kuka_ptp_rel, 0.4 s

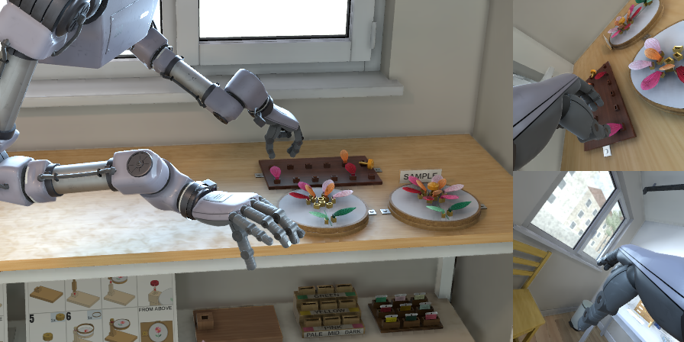R joints -32 3 134 137 29 -134, 406 -236 252, 67 -20 -71, 67 -25 70, 96, tips 15 -12 123, 26 105 124, 5 106 125, -16 106 122, -40 102 103. L joints -41 40 106 -14 -50 70, 255 529 97, -9 19 -98, -82 -57 -3, 37, tips 15 -21 125, 23 -73 126, 5 -72 125, -11 -40 65, -27 -38 59. Torso joints 652. Base. Camera 668 -1424 930, -22 89 -41, 97 25 2

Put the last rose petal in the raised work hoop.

R: PTP_REL {A1 -0.05, A2 0.11, A3 0.04, A4 -0.03, A5 0.06, A6 0.10}
L: PTP_REL {A1 -4.19, A2 5.04, A3 -8.44, A4 1.28, A5 19.23, A6 0.49}
L: GRIP(31.0)
L: SET_thumb({thumb_x 0.0, thumb_y -3.2, thumb_z -0.5})
L: SET_index({index_x 0.0, index_y 2.4, index_z -0.5})
L: SET_middle({middle_x 0.0, middle_y 1.6, middle_z -0.5})
